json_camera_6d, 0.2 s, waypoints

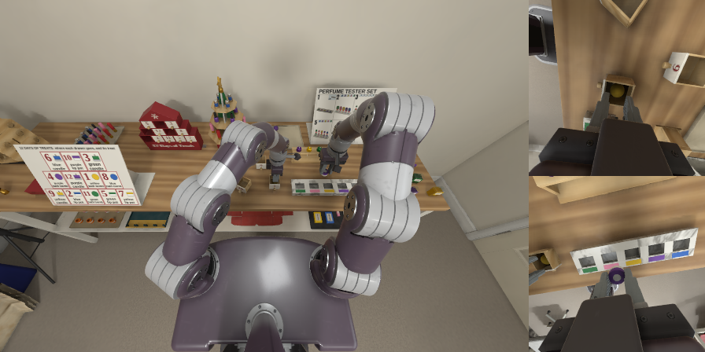R 268 -25 768, 1 54 84, 100 0 0, 28. L 53 2 852, -1 55 83, 0 -83 55, 28. Base. Head 0 57. Camera 788, 0 -54 -84
{"right": {"position": [0.268, -0.025, 0.768], "rotation": [-0.002, -0.839, 0.544, 1.000, -0.005, -0.003], "gripper": 0.028}, "left": {"position": [0.053, 0.002, 0.852], "rotation": [-1.000, -0.009, -0.005, 0.005, -0.833, 0.553], "gripper": 0.028}, "base": [0.000, 0.000, 0.000], "head": [-0.001, 0.994]}

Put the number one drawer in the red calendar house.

{"right": {"position": [0.268, -0.025, 0.768], "rotation": [-0.002, -0.839, 0.544, 1.000, -0.005, -0.004], "gripper": 0.000}, "left": {"position": [0.052, -0.005, 0.840], "rotation": [-0.975, -0.206, 0.088, 0.221, -0.820, 0.529], "gripper": 0.068}, "base": [0.000, 0.000, 0.000], "head": [-0.001, 0.994]}
